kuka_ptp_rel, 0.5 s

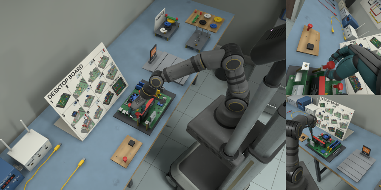R joints -30 14 17 108 23 29 -45, 344 367 120, 0 -3 -100, 29 96 -3, 25, tips 12 20 105, 20 58 105, 6 58 105. Torso joints 523. Base. Camera -177 807 1157, 45 -41 -79, -67 -74 0

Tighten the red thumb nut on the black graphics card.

PTP_REL {A1 0.36, A2 24.75, A3 7.00, A4 -34.29, A5 -13.69, A6 43.07, A7 -38.44}
GRIP(24.9)
